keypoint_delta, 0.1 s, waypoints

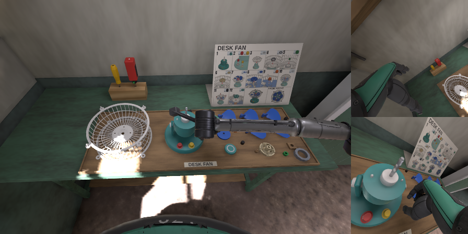R 113 507 338, 0 100 1, 50 -1 87, 11, tips 15 28 124, 15 65 125, 6 44 74, -10 41 64, -22 39 59. L -391 -61 372, 0 100 1, 0 1 -100, 96, tips 15 12 123, 21 -106 124, 4 -106 125, -13 -107 122, -28 -104 102. Base. Head 0 49. Camera 1426, 0 77 64, 100 0 0

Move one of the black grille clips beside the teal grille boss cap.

R512502529525500489505500506t500500500i500500500m500500499r500500501l500501498 L500500501500499499501501499 B500500500 E501497
